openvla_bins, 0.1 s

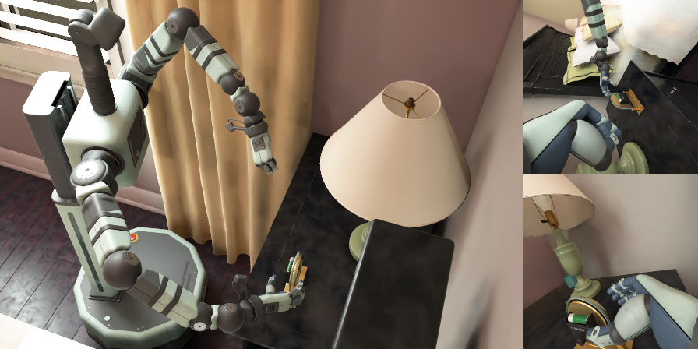R 68 286 1571, 31 -44 84, 95 22 -23, 59, tips 12 4 105, 18 76 106, 3 76 106, -11 77 103. L 27 -11 1667, 46 59 66, 3 -75 66, 0, tips 18 -37 67, 15 -40 105, 5 -37 63, -9 -34 56. Camera 1492, -1 -66 -75

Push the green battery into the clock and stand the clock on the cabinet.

124 131 114 128 128 128 246 128 125 128 128 130 128 128 131 128 128 129 128 128 128 128 128 128 128 0 128 128 128 128 128 128 128 128 128 128 128 128
